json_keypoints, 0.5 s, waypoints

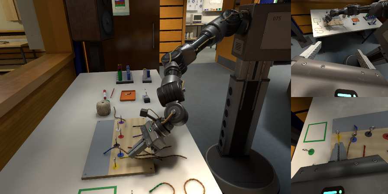R 598 -708 46, 23 -74 -63, -95 -30 0, 3. L 540 59 447, -21 -82 -53, -96 28 -7, 110. Camera 1092 -618 492, -91 -7 -42, -6 100 -2
{"right": {"points": [570.4, -618.9, 121.4, 609.3, -704.4, 45.9, 587.7, -711.2, 45.9]}, "left": {"points": [564.7, 157.8, 511.2, 477.8, 77.8, 442.8, 602.1, 40.9, 451.6]}}

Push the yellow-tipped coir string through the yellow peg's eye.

{"right": {"points": [575.9, -634.1, 121.9, 613.8, -719.9, 46.4, 594.8, -725.9, 46.4]}, "left": {"points": [564.6, 157.9, 511.2, 477.7, 78.0, 442.8, 602.0, 41.0, 451.6]}}
